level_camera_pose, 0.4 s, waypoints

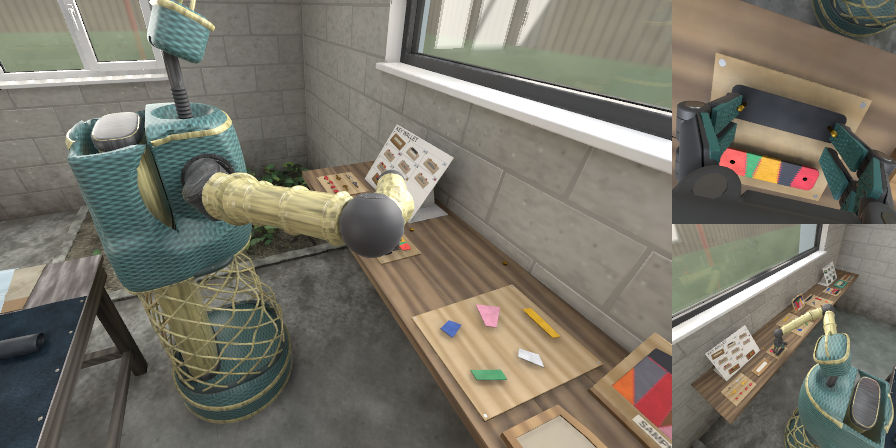R 183 702 911, 1 100 0, -35 0 94, 96. Base. Camera 733, 1 57 82, 100 -1 0
R546676478501600500465500594096 B500500500

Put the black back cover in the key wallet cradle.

R546668478501600500465500594090
